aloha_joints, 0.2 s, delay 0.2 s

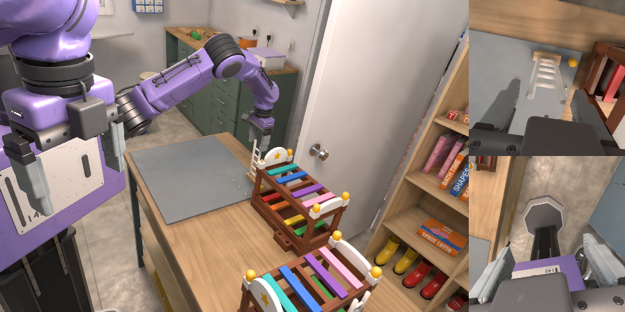R joints 153 31 75 97 97 130 -162, 348 -90 544, 0 0 -100, 0 -100 0, 94. L joints 135 31 -66 86 54 -64 -12, 262 705 194, 0 0 -100, 87 -50 0, 70. Torso joints 805. Base. Camera 644 -273 793, -37 76 -54, 87 49 10
[2.363, 0.547, -1.146, 1.501, 0.949, -1.114, -0.216, 0.74, 2.664, 0.547, 1.310, 1.689, 1.699, 2.275, -2.829, 1.00, 0.805, 0.000, 0.000, 0.000]

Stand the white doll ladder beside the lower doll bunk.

[2.360, 0.551, -1.139, 1.506, 0.950, -1.093, -0.229, 0.42, 2.664, 0.546, 1.310, 1.689, 1.699, 2.275, -2.829, 1.00, 0.805, 0.000, 0.000, 0.000]
